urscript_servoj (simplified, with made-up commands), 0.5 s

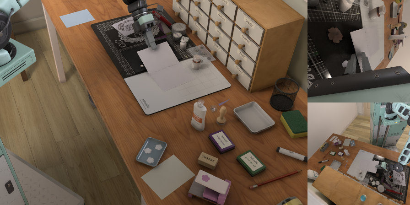R joints -5 72 -26 74 -22 55 35, 748 -362 798, -31 -64 -70, -31 -63 71, 17. Torso joints 682. Camera -295 -1049 1767, 58 38 -72, 55 -83 1
servoj([-0.0919, 1.2609, -0.4485, 1.2895, -0.3860, 0.9548, 0.6166])
rq_move(216)
set_torso([0.682])

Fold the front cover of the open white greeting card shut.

servoj([-0.0802, 1.2154, -0.4559, 1.3291, -0.3931, 0.9430, 0.5906])
rq_move(230)
